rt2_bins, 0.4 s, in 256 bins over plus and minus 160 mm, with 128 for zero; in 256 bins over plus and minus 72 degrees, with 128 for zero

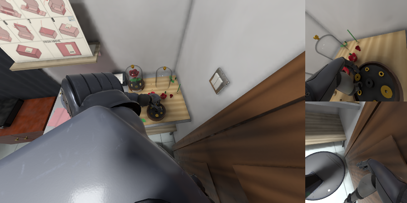R 152 -164 808, -43 0 -90, 89 15 -43, 96, tips 15 -12 123, 21 106 124, 4 106 125, -13 107 122, -28 104 102. L 337 317 859, 0 0 -100, -97 -25 0, 28, tips 15 -26 124, 24 -68 125, 6 -69 125, -10 -40 66, -21 -39 60. Base. Head 51 60. Camera 91 51 1537, 32 38 -87, 77 -63 0

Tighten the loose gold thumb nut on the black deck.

0 128 128 128 128 128 128 0 128 128 128 128 128 128 128 128 128 128 128 128 128 128 128 128 128 128 128 128 129 204 128 124 128 128 132 128 128 131 128 128 128 128 128 128 128 128 128 128 128 128
